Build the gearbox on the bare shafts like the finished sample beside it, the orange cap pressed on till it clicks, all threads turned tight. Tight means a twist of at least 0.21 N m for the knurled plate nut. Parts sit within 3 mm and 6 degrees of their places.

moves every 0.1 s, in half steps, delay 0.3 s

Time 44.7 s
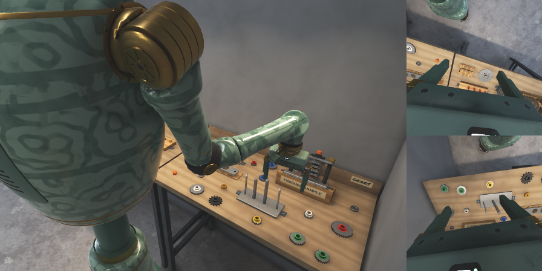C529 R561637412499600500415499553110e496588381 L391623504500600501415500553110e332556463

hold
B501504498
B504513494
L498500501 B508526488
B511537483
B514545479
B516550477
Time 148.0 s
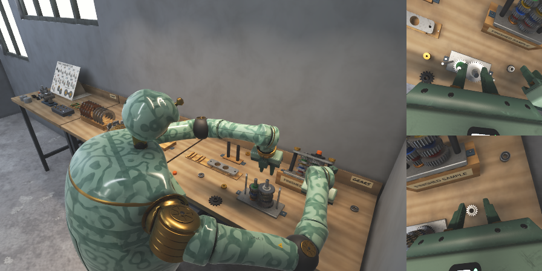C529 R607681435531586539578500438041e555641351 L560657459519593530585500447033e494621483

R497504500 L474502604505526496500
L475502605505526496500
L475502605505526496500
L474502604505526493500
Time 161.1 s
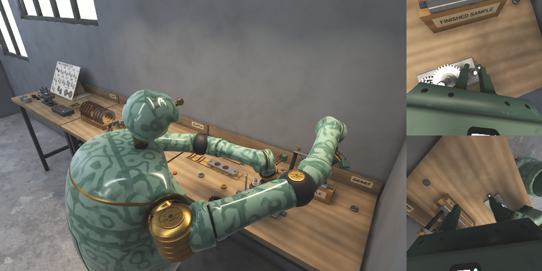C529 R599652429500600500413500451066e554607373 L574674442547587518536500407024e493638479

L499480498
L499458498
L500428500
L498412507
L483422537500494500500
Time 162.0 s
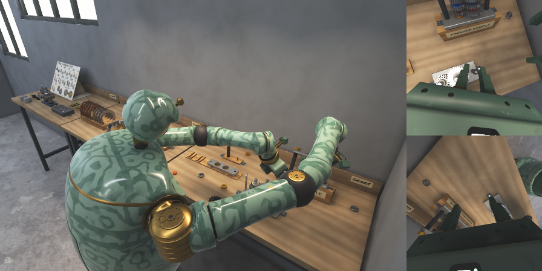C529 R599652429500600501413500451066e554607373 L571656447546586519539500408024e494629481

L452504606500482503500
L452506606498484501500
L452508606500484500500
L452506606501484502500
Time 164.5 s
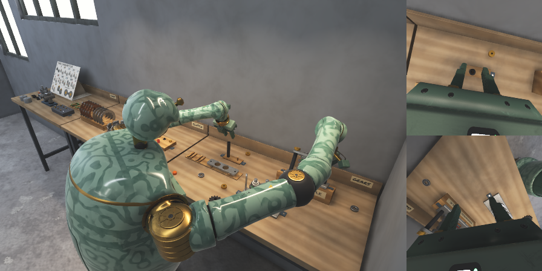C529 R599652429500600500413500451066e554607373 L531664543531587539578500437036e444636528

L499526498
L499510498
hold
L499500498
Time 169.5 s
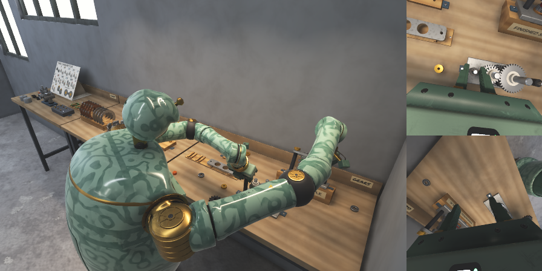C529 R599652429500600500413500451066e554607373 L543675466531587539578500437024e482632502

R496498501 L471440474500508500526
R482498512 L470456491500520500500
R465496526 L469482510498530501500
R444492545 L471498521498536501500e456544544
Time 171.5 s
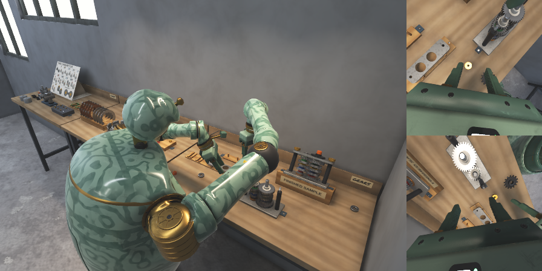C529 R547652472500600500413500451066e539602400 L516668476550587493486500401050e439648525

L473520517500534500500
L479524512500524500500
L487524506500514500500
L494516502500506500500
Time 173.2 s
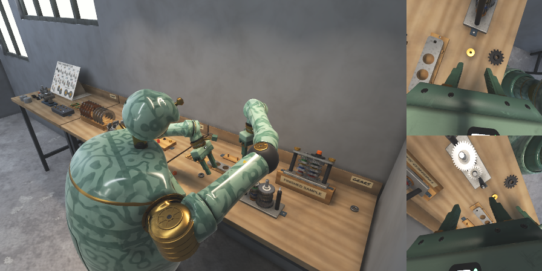C529 R546652472500600500413500451066e539602400 L506675483543587475449500414050e420649527

B514498567
B514497569
L499498498 B513497567
B512498560
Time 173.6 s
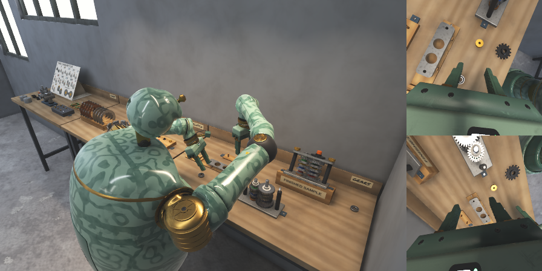C529 R540652484500600500419500442066e541602415 L499675491546587480459500409050e407649525

B510498548
B507499533
B503499517
hold
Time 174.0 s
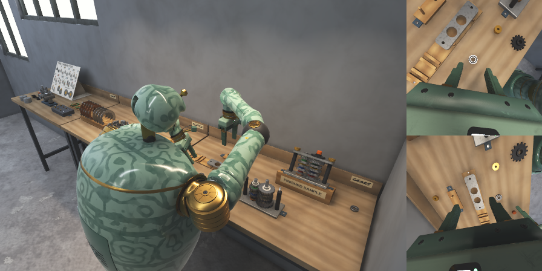C529 R524652508500600500433500426066e540602437 L483675505549587490480500402050e387649520

hold
hold
hold
hold
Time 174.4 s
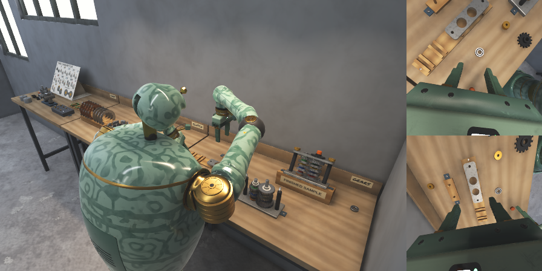C529 R518652514500600500438500422066e539602444 L477675508550587493486500401050e381649517

hold
R499514498
R500532500
R500554500
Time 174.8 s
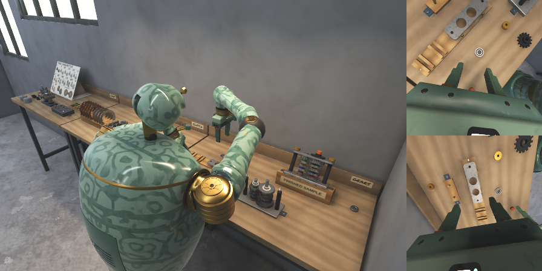C529 R519652514500600500438500422066e539602444 L477675508549587493486500401050e381649517

R500568500
R500582500
R500588500
R499588498
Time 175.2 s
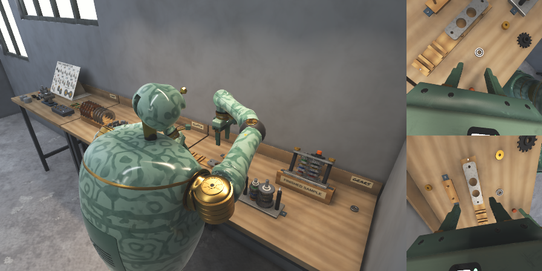C529 R519659514500600500438500422066e540606444 L477675508549587493486500401050e381649517

R499576498
R500556500
R500538500
R499518498
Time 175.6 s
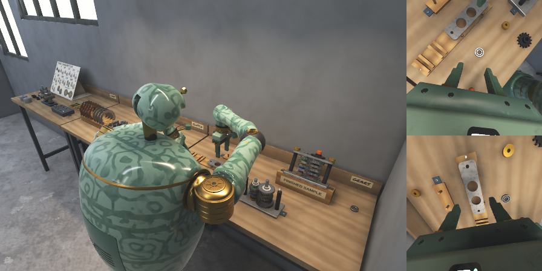C529 R518675514500600500438500422066e540617445 L477675508549587493486500401050e381649517

hold
hold
hold
R503512497
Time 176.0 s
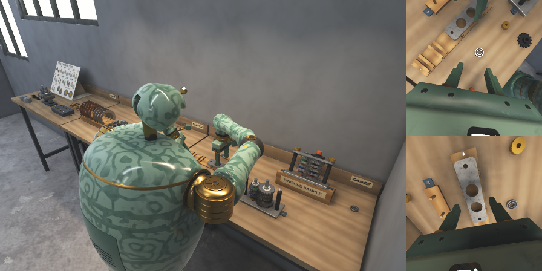C529 R518686514500600500438500422066e540622445 L477675508549587493486500401050e381649517

R506528498500498500500
R505538496
R502538499
R502532499
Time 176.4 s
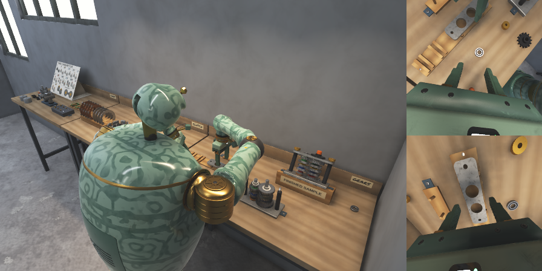C529 R519688513500600500438500422066e540623445 L477675508549587493486500401050e381649517

R500520500
R499510498e497498503
hold
hold
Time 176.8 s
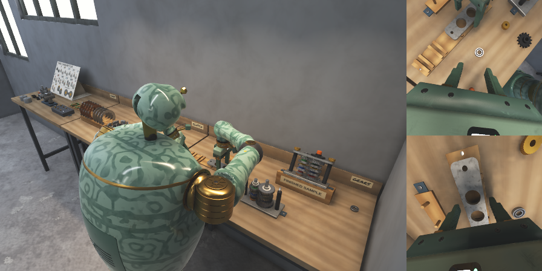C529 R519695513500600500439500421066e539628444 L477675508549587493486500401050e381649517

R499500498500500500460
R500500500500500500460
R500498500500500500460
R499498498500500500490
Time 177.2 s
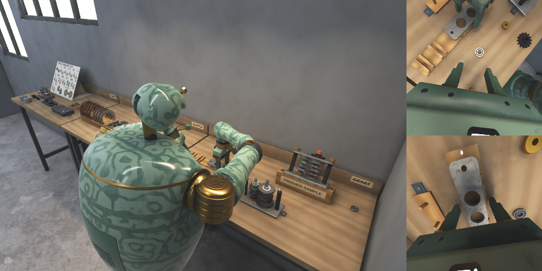C529 R519696513500600500439500421064e539627445 L477675508549587493486500401050e381649517

R500496497500500500490
R502480496500500500490
R505462491
R515442475
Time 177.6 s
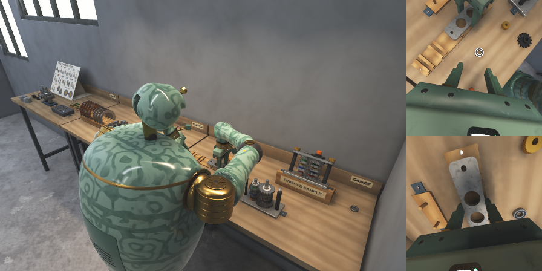C529 R519696513500600500439500421047e539628445 L477675508549587493486500401050e381649517

R529430453
R540426434
R546432424
R548440420
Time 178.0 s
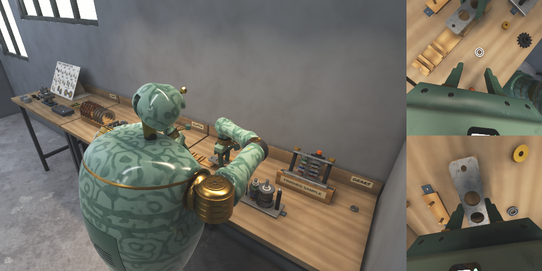C529 R521688510500600501439501421047e544623442 L477675508549587493486500401050e381649517

R550444418
R550446416
R552448414
R553450413
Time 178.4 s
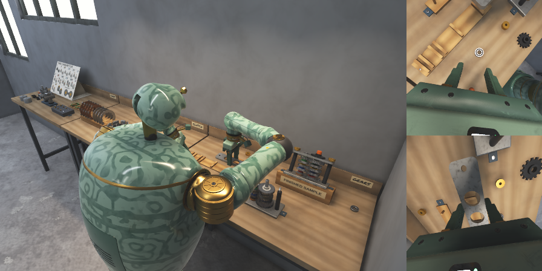C529 R531674494500600501439501421047e560614430 L477675508550587493486500401050e381649517

R553452413
R553456413
R555462412
R552478414
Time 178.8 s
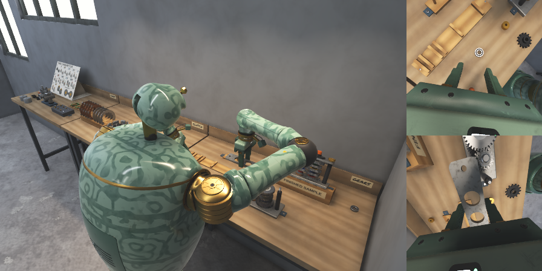C529 R542664476500600501439501421047e572606412 L477675508550587493486500401050e381649517

R548494420497502500500
R532514448
R515528477
R503522495500500500500
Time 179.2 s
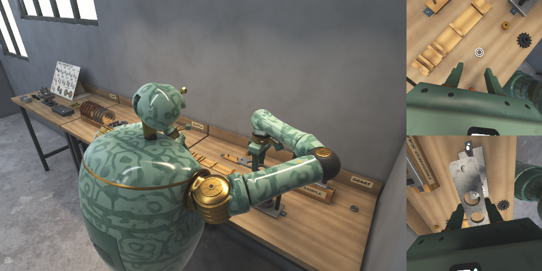C529 R553657458500600501438500421047e578603393 L477675508550587493486500401050e381649517

hold
hold
hold
R502502496
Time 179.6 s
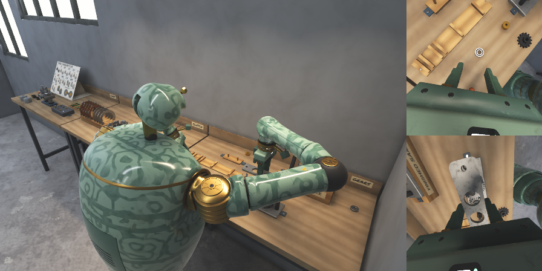C529 R556662454500600500438500422047e580606385 L477676508549587493486500401050e381649517

R505508493500498500500
R505516493
R502522499
R500532500
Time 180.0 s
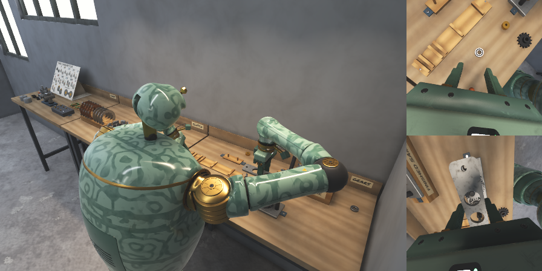C529 R556662453500600500438500422047e580606385 L477675508549587493486500401050e381649517

R500538500
R499536498
R499528498500500500510
R499516498500500500509
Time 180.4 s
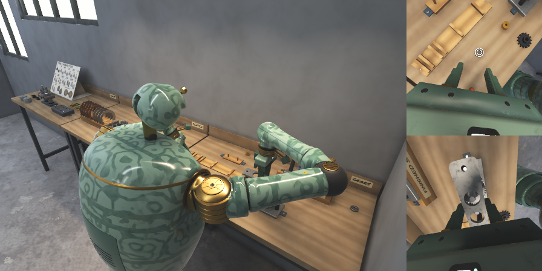C529 R557668453500600500439500421047e581609384 L477675508549587493486500401050e381649517

hold
hold
hold
hold
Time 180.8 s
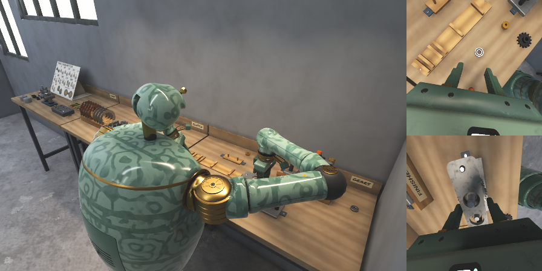C529 R556673453500600500439500421056e581613384 L477675508549587493486500401050e381649517

R500480500 L500492484
R500458500 L505484468
R502430499 L526472459
R510416497499496498500 L550468460
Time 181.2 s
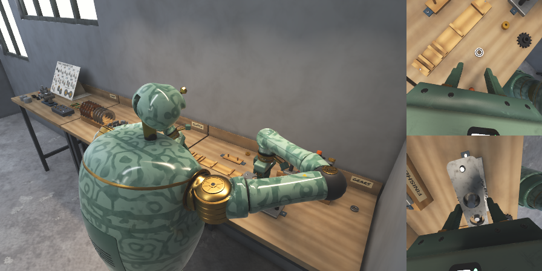C529 R556673453500600500439500421056e581613384 L477675508549587493486500401050e381649517

R539430494496484495500 L570490479
R566460490492472491494 L575522501
R582488490493468488500 L555556507
R584504489494466487500 L527574504
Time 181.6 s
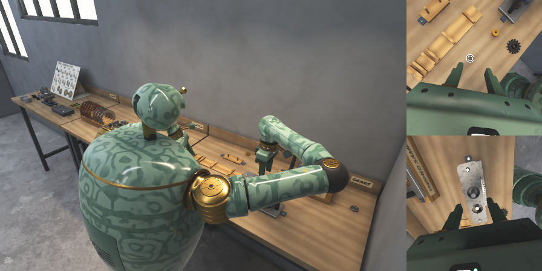C529 R558658452501600500441500419056e580606384 L485670500550587493486500401050e389649520

R585514488494466487500 L507568502
R586520489494466487500 L500548500
R586524489497466487500 L498524501
R588524491499464486500
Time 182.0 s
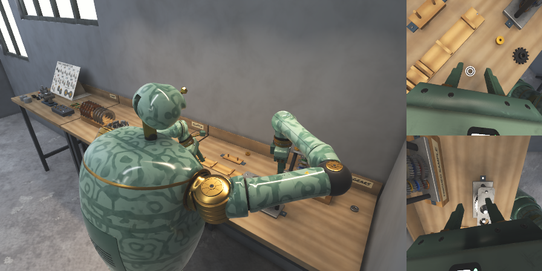C529 R576656450509600496462500408050e581606381 L495682501549587493486500401050e400657518

R586522489499466486500
R585522490499466486500
R586522492500466484500
R586522492500466484500
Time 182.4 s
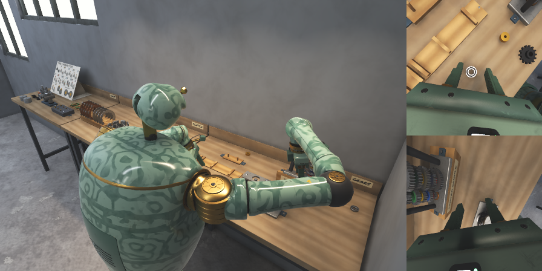C529 R594661448518598497486500401050e581612378 L495687501549587493486500401050e399660516

R586522492503464485500e500520482
R586522495503464485500
R587522493503466485500
R586522495506466485500
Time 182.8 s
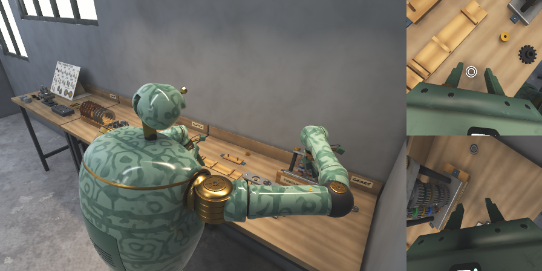C529 R612666446528596502511499401050e582618374 L494687501549587493486500401050e399660516

R585524493507464487500
R583524494507464487500
R584528496507466487500
R583536497507466487500
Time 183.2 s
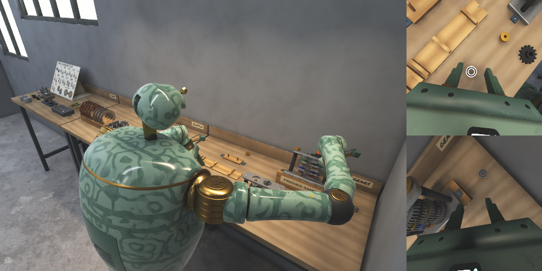C529 R630671445535593513536500407050e581622372 L494687501549587493486500401050e399660516

R574548496508468488500
R566558495508472488500
R542554497507484492500
R518542500503494495500
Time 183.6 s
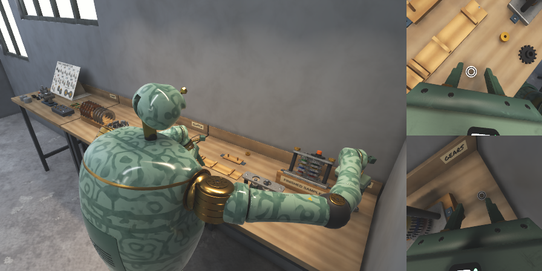C529 R647678444537589526558500419050e581627373 L494687501549587493486500401050e399660516

R504522502
R500508500
R499500498500500500500
hold
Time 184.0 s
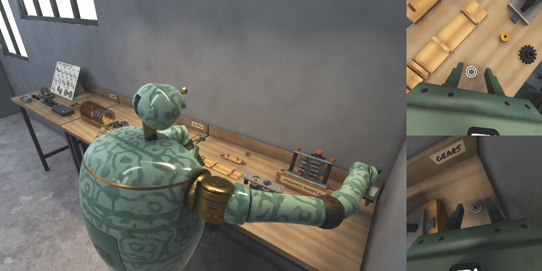C529 R655687443537587533566500425050e580632377 L494687501549587493486500401050e399660516

hold
L500512500
L498526501
L497536503e493522482
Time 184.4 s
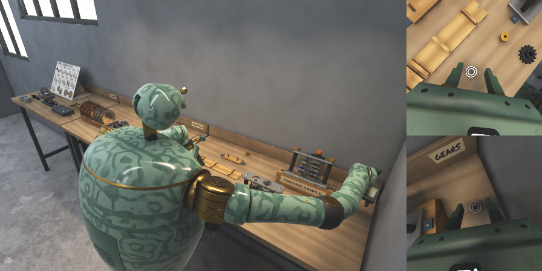C529 R655688443537587533566500425050e580633377 L494687501549587493486500401050e399660516

L497536503
L498528501
R500500500 L500518500
L500510500
